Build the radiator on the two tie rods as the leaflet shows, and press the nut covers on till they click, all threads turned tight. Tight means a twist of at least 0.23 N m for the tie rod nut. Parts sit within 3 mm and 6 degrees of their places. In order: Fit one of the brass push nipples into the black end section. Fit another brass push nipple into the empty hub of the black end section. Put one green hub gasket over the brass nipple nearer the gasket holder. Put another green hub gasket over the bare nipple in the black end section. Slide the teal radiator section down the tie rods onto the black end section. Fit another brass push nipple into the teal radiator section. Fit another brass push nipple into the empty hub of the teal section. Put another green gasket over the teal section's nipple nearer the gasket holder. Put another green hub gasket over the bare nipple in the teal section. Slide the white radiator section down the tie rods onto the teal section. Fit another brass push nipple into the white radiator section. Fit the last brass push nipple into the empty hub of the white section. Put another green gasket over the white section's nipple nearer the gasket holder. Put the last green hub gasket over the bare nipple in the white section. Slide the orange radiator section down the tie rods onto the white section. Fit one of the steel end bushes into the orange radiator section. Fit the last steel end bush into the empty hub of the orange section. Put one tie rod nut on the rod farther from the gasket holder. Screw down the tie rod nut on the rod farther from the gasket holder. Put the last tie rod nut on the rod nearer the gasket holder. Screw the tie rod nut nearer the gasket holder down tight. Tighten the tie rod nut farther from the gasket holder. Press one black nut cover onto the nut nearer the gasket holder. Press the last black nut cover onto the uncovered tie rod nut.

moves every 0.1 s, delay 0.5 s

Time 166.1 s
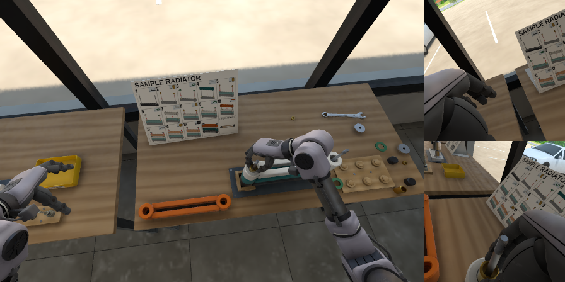C564 R533669307478594474421498561021t515525625i522562626m505560625r488543556l472541550e592646233 L401634280519598506530500405096t515512623i526395624m505394625r484394622l460398603e400635187 E483564

R508503542t500493500i501509500m500510500r500499506l500499505
R504506533t500496500r500500504
R502505518t500499500m500503500l500499503
Rt500501500r500500501l500499502
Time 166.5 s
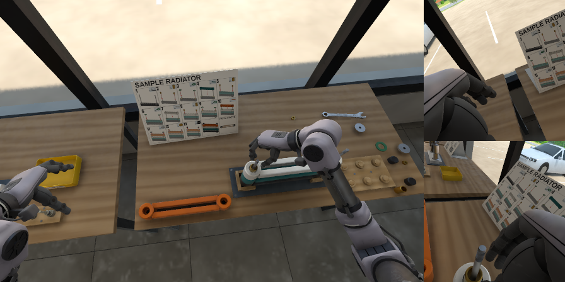C564 R537661313478594474421498561025t515524624i522564626m505563625r488542557l472540551e599641241 L401634280519598506530500405096t515512623i526395624m505394625r484394622l460398603e400635187 E483564

R500501500
hold
hold
B498495500
